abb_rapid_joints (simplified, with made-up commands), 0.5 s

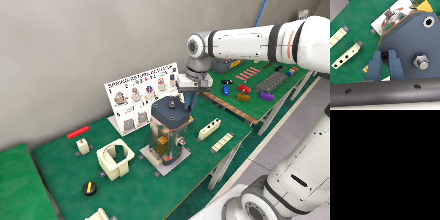R joints -2 -5 116 0 69 -155, 423 11 1045, 0 0 -100, 40 92 0, 12. Torso joints 393. Base. Camera 59 390 1451, 61 -46 -65, -54 -84 8
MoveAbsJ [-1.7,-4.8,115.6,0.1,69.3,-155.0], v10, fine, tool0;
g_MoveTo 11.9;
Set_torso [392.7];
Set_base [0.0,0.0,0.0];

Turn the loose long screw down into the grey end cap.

MoveAbsJ [-1.6,-4.8,115.7,0.2,69.1,-96.1], v10, fine, tool0;
g_MoveTo 7.4;
